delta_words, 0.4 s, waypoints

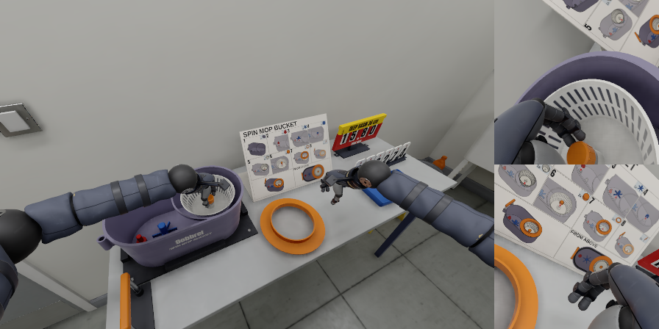R 293 548 478, 0 100 0, -16 0 99, 43, tips 15 17 124, 24 76 126, 6 75 125, -10 40 65, -21 39 59. L -133 550 463, 0 100 0, -14 0 -99, 38, tips 15 -20 125, 23 -73 126, 7 -73 125, -10 -41 65, -21 -39 59. Base. Camera 673, 0 65 76, 100 0 0

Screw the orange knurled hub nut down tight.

R right 0 ccw 1t500500500i500500500m500499500r500500500l500500500 L away 2 ccw 51 open 1t500500500i500500500m500500500r500501501l500499499 B500500500
